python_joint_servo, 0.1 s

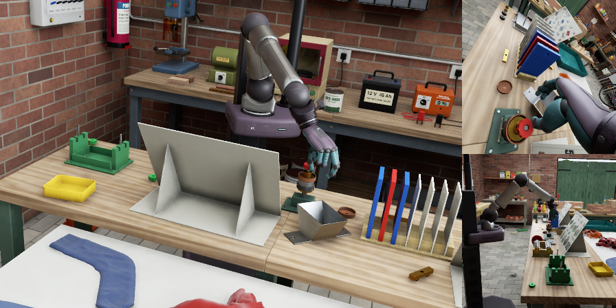R joints 23 42 35 81 1 33 -40, 663 75 156, 0 0 -100, 79 62 0, 47, tips 9 18 124, 24 80 126, 6 80 125, -10 40 66, -22 39 59. Torso joints 697. Base. Camera 1991 -453 733, -91 17 -37, 15 98 9
arm.servo_j([0.402, 0.731, 0.606, 1.416, 0.015, 0.568, -0.704])
arm.gripper.move(0.047)
arm.move_thumb(0.009, 0.018, 0.124)
arm.move_index(0.024, 0.080, 0.126)
arm.move_middle(0.006, 0.080, 0.125)
arm.move_ring(-0.010, 0.040, 0.066)
arm.move_little(-0.022, 0.039, 0.059)
torso.move(0.697)
base.move(0.000, 0.000, 0.000)

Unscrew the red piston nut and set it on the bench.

arm.servo_j([0.403, 0.687, 0.613, 1.493, 0.025, 0.527, -0.685])
arm.gripper.move(0.045)
arm.move_thumb(0.018, 0.019, 0.124)
arm.move_index(0.024, 0.081, 0.126)
arm.move_little(-0.021, 0.039, 0.059)
base.move(0.000, 0.000, 0.001)
